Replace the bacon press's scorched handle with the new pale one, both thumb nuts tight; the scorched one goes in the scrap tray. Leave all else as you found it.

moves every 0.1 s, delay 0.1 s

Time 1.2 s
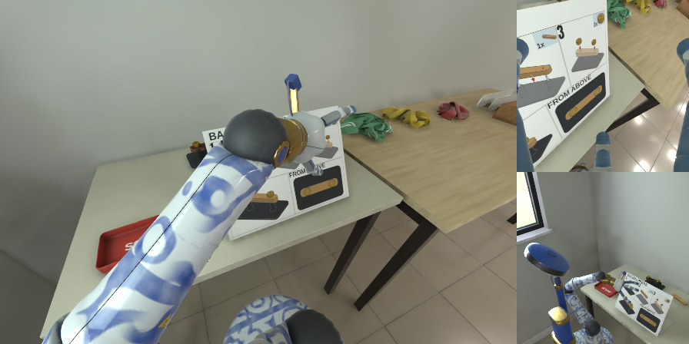C539 R533553348552539576579514440142t500418647i571541647m429541647e460570243 E478539

hold
R500498500
R500495500e500495500
R500490500e500490500
R500486500e500485500
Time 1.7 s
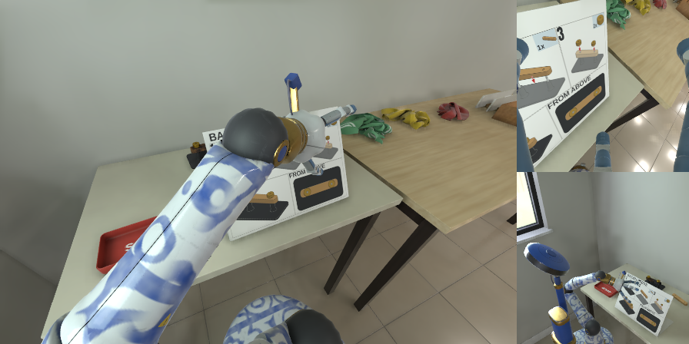C539 R533553348552538576579514440142t500418647i571541647m429541647e460571243 E478539

R500481500e500481500
R501477500e500478500
R501473500e501476501
R500474500e501477501
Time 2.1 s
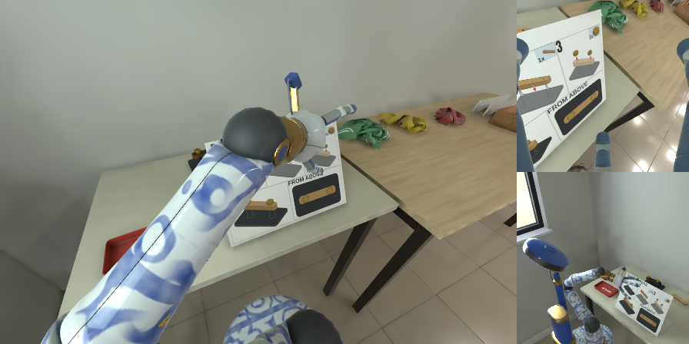C539 R533552348552538576579514440142t500418647i571541647m429541647e460571243 E478539

R500478500e500478501
R500478500e500478500
R500477500e500477500
R500477500e500477500
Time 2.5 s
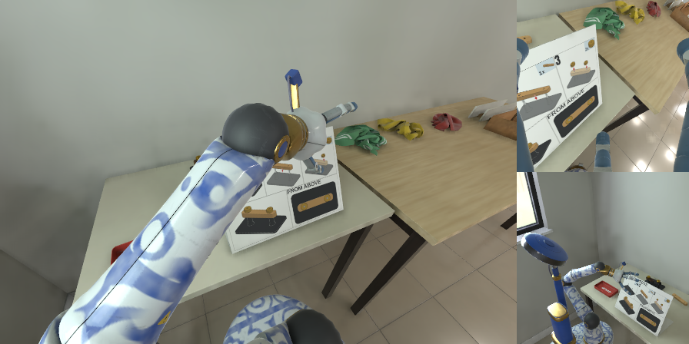C539 R533551348552538576579514440142t500418647i571541647m429541647e460570244 E478539

R500478500e500478500
R500479500e500479500
R500478500e500479500
R500479501e500478500
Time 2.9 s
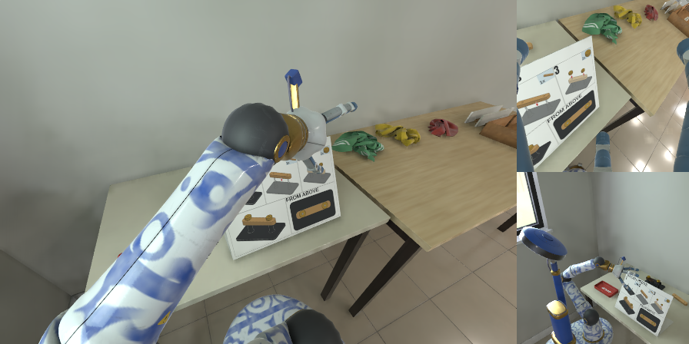C539 R533551348552538576579514440142t500418647i571541647m429541647e460569244 E478539

R500479501e500478500
R500478500e500478500
R500477500e500478500
R501477500e500478500
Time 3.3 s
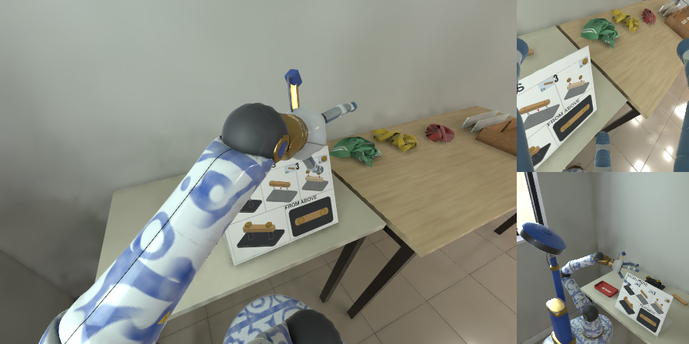C539 R533551348552538576579514440142t500418647i571541647m429541647e460569244 E478539

R501478500e500478500
R500479500e500479499
R500480500e500480499
R500480500e500480500
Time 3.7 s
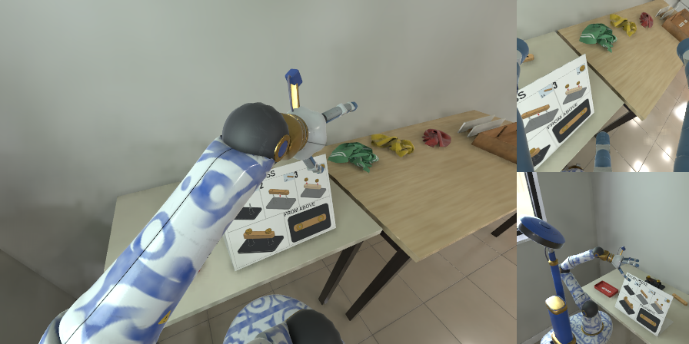C539 R533551348552538576579514440142t500418647i571541647m429541647e460570244 E478539

R500480500e500480500
R500480500e500480500
R500480500e500480500
R500481500e499480500
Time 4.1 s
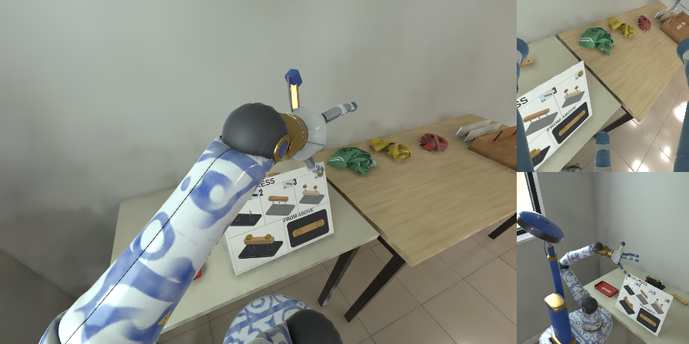C539 R533551348552539576579514440142t500418647i571541647m429541647e460569243 E478539

R500485500e499481498
R500490500e499486498
R500495500
hold
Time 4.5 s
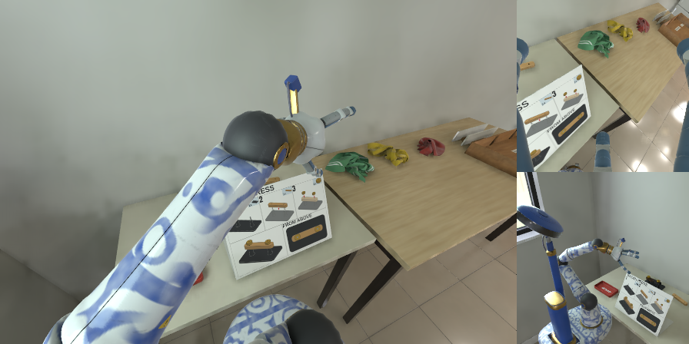C539 R533554348552539576579514440142t500418647i571541647m429541647e460571243 E478539

hold
hold
hold
B504498500
B513492500
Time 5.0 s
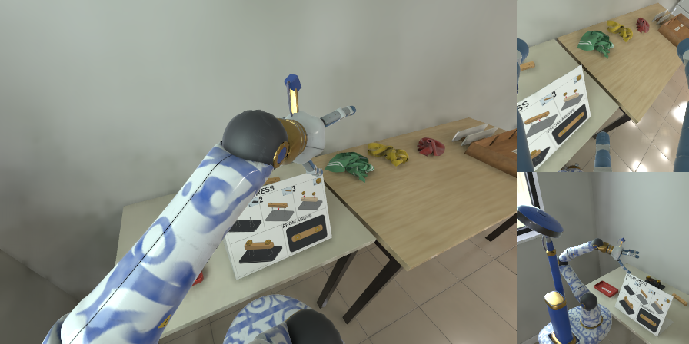C539 R533553348552538576579514440142t500418647i571541647m429541647e460570244 E478539

B524486500
B533481500
B537479500
B536480500
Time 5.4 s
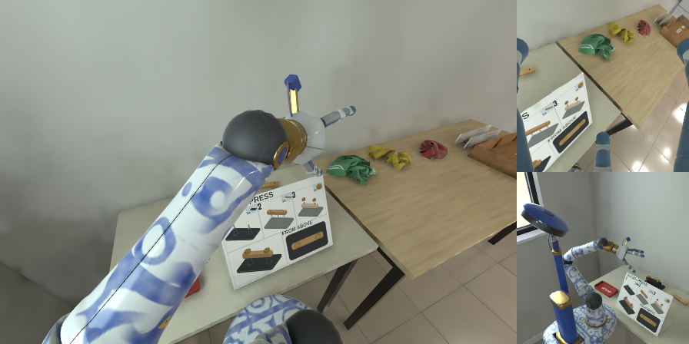C539 R533553348552538576579514440142t500418647i571541647m429541647e460570245 E478539

B530483500
R500499499 B520489500
hold
hold
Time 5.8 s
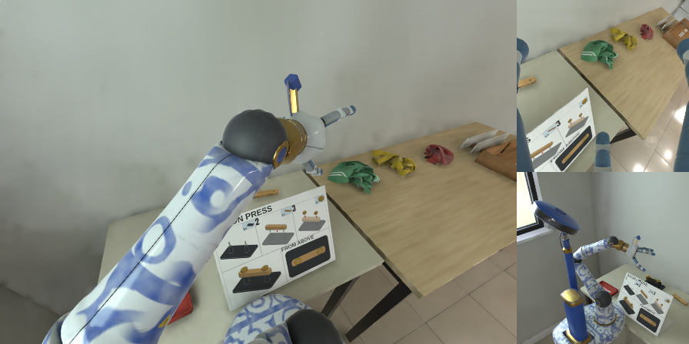C539 R533553348552539576579514440142t500418647i571541647m429541647e460570242 E478539

hold
hold
hold
hold
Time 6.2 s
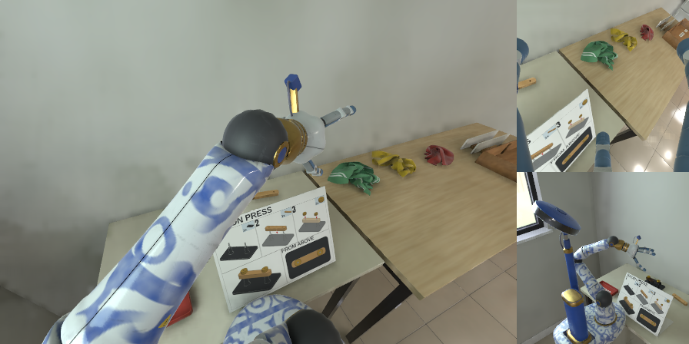C539 R533553348552539576579514440142t500418647i571541647m429541647e460570243 E478539

hold
hold
E503502
E521513
E549529
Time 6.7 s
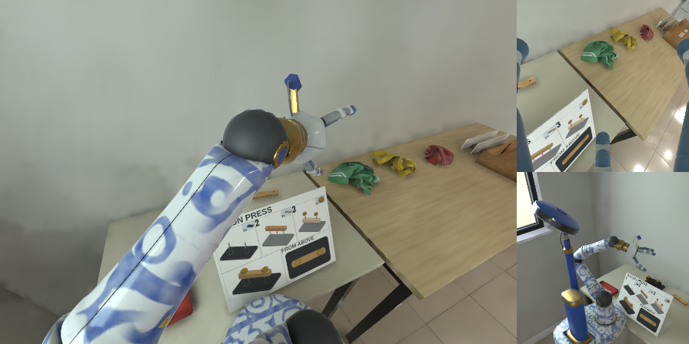C539 R533553348552538576578514439142t500418647i571541647m429541647e460570243 E478539

E573543
E579547
E561536
hold
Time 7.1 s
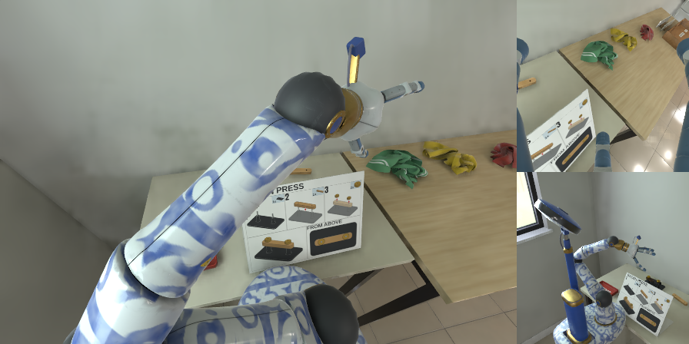C549 R565550336571538559558514420142t500418647i571541647m429541647e465567256 E494549

hold
hold
hold
hold
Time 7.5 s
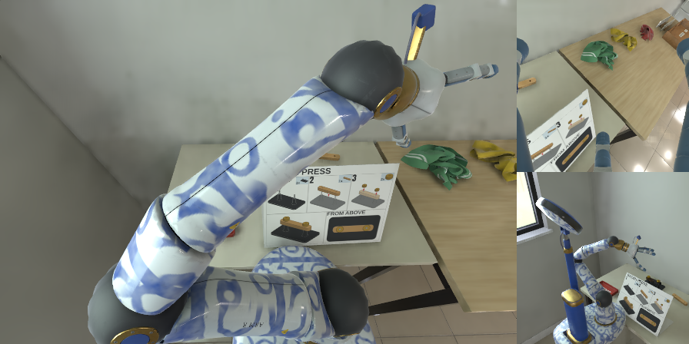C552 R573549331576538553552514415142t500418647i571541647m429541647e467566259 E499552

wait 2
R500500500499500500500
R501499501497499499500
R504497502494498498500
R506494503490498496500e509487499
R508492505485497494500e514482499
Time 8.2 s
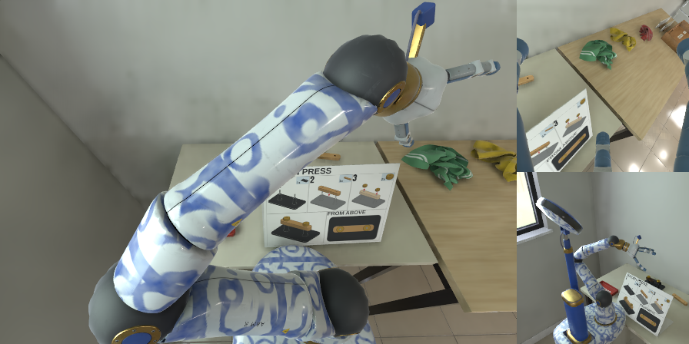C552 R574549332576540552553509416142t500418647i571541647m429541647e469564259 E499552

R510489506481495493500e518478500
R513486507478494491500e522475500
R517482508476493489500e527472500
R520478509474492488500e532470500
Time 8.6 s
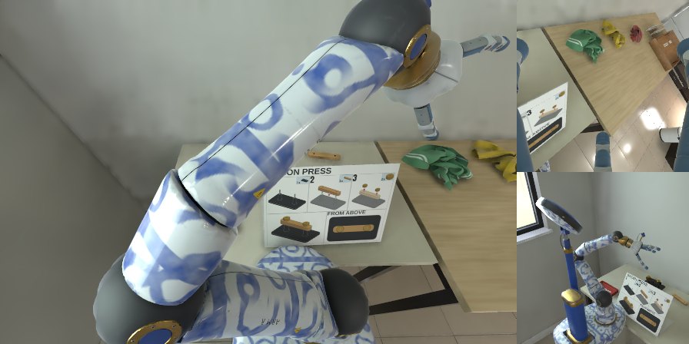C552 R578544334577545545558481420142t500418647i571541647m429541647e476555259 E499552

R523474511473490487500e538469500
R527471512474489486500e543469498
R528470514478487486500e549470493
R524477517487487490500e549475486
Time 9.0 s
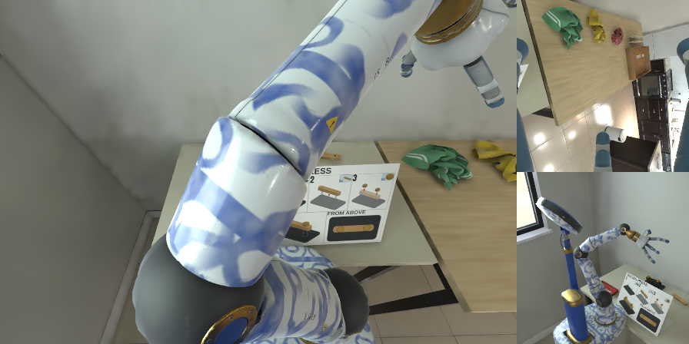C552 R588534338580548537560443444142t500418647i571541647m429541647e492542259 E499552

R513493519498488497500e541483481
R502507520506489504500e532490478
R494516521510489509500e527494478
R491521522511490512500e527495480
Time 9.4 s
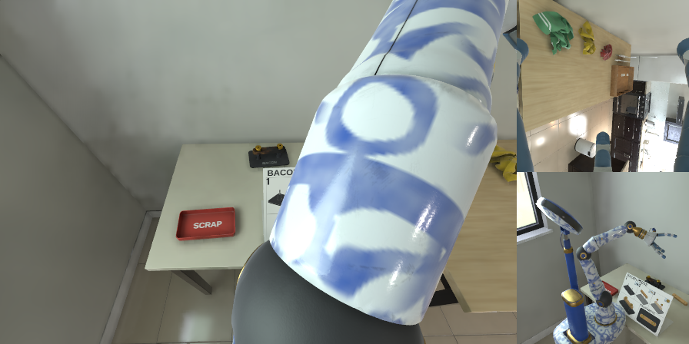C552 R594530346575547547565436460142t500418647i571541647m429541647e510534252 E499552

R488525524510490513500e529495483
R484529527508490514500e530496487
R480532528507490514500e530497492
R477534529505491514500e530497496
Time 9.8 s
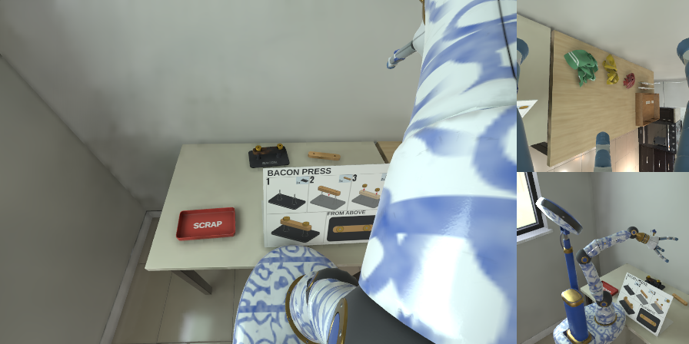C552 R587542358556551565583457464142t500418647i571541647m429541647e525532245 E499552

R473536529504491514500e529496500
R470537528503491514500e527497504
R467537525502491513500e524498506
R464536523500491513500e522498509
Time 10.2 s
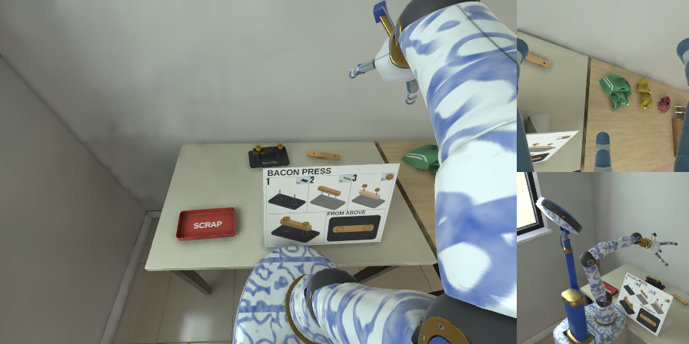C552 R577556369538556573592474471142t500418647i571541647m429541647e534531245 E499552

R463535520499492512500e519498511
R463535516499493511500e516499512
R464532513499494509500e513499511
R464530510498494509500e511499512
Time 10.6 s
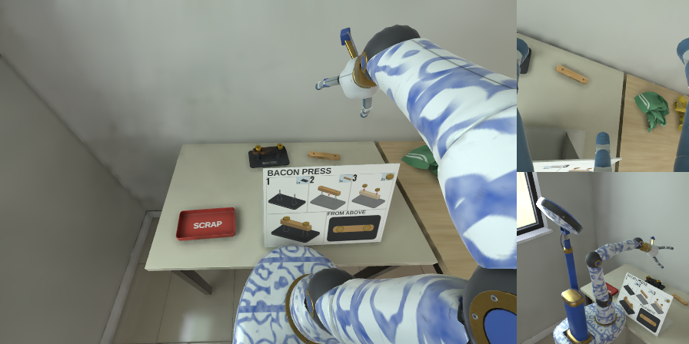C552 R559573379519562577598492483142t500418647i571541647m429541647e543530251 E499552

R467528508498494508500e509499511
R470525505498495506500e507499510
R473521503498496505500e505500509
R477518502498496505500e504500508
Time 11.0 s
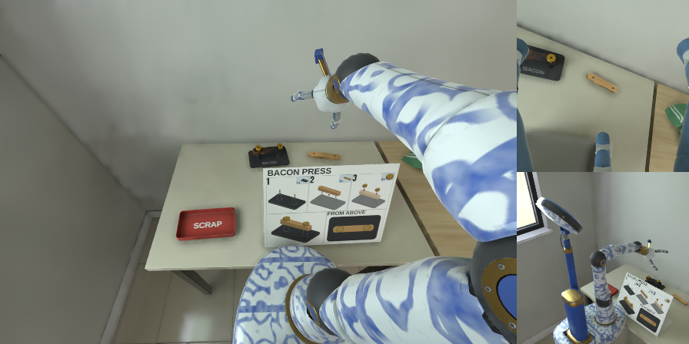C552 R547583382508565576599501489142t500418647i571541647m429541647e545529255 E499552

R482514501498497504500e503500506
R486510500499498503500e502499505
R490507500499498502500e501500503
R495504499e500500502
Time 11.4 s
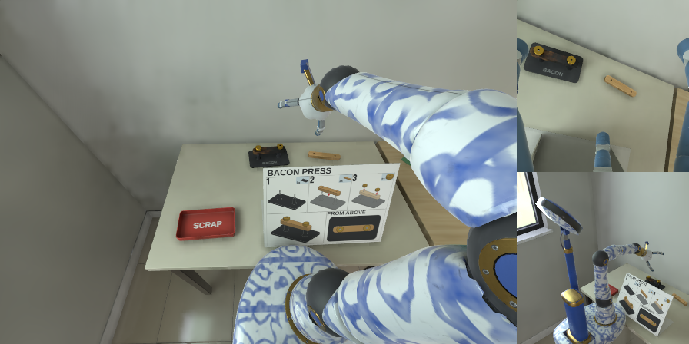C552 R539590383501567575600506493142t500418647i571541647m429541647e546529258 E499552

hold
R500500500
hold
hold
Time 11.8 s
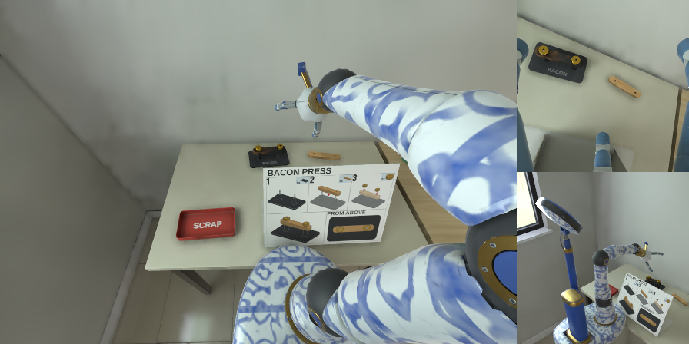C552 R537591383500567574600507494142t500418647i571541647m429541647e546529258 E499552

R497504502499500499500t500504500i497498500m503498500
R494509505497499499500t500509500i492495500m508495500
R491513508496499499500t500512500i490494500m510494500
R490515509495498498500t500510500i491495500m509495500
